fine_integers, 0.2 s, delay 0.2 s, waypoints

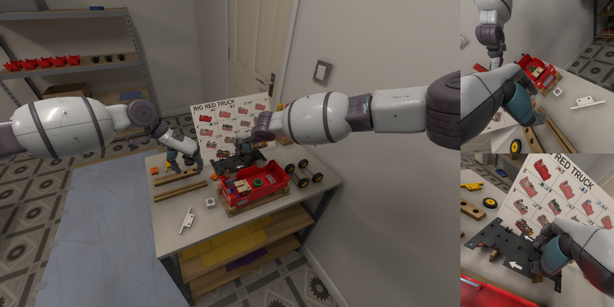R 846 -49 84, 0 0 -100, 91 41 -1, 38, tips 21 32 153, 34 90 154, 9 90 154. L 676 169 162, 0 0 -100, -8 100 0, 34, tips 21 -21 153, 21 -95 155, 9 -54 92. Base. Camera 194 2 661, 76 2 -65, 2 -100 0
84606,-4854,8422,-16997,-26416,91,3755,2089,3173,15326,3377,8970,15442,929,8967,15417,67591,16929,16213,-1194,31371,-37,3352,2146,-2083,15311,2124,-9504,15485,878,-5445,9239,0,0,0

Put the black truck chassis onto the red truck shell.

84559,-4900,9544,-17019,-26450,48,2026,2284,4681,14930,3277,8270,15342,826,8339,15214,67652,16884,16199,-1426,31348,-69,3443,2152,-2057,15312,2104,-9514,15480,877,-5451,9256,-2,-13,-1
